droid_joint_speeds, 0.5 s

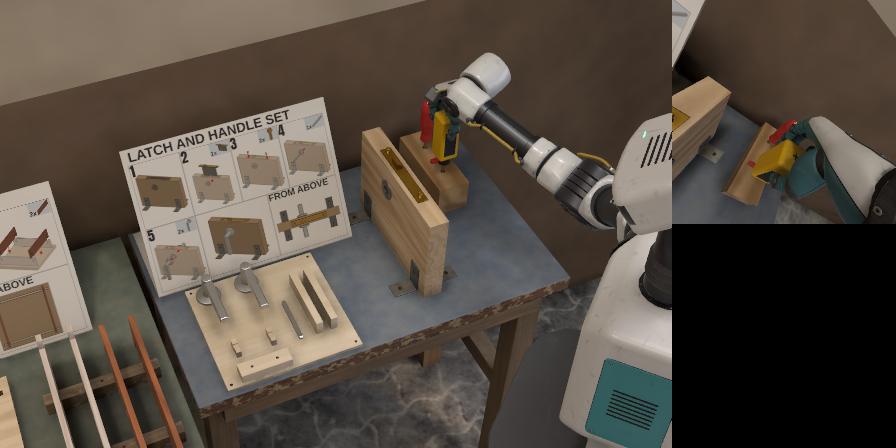R joints 31 45 63 24 -66 24, 503 -652 187, 0 0 -100, 75 -66 0, 36, tips 15 21 124, 23 72 125, 6 73 125, -10 40 62, -21 40 56. Torso joints 401. Base. Camera 5 871 1498, 31 -63 -71, -90 -44 0

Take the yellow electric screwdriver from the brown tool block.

[0.02, 0.05, 0.10, 0.03, -0.11, 0.02, 0.78, 0.000, 0.000, 0.000, 0.000, 0.000, 0.000, 0.000, 0.000, 0.000, 0.000, 0.002, -0.008, -0.002, 0.002, -0.008, 0.000, 0.000, 0.000, 0.000]
